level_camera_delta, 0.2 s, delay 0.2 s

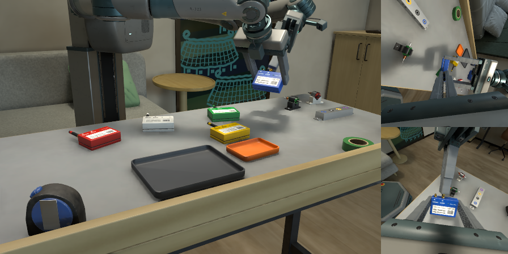R 229 186 949, 35 76 55, 83 1 -55, 79. L 242 159 979, -44 64 -63, -7 -72 -69, 7. Camera 1095, 0 34 94, 100 0 0

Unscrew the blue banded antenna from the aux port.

R500499500500500500486 L500500501555421577493
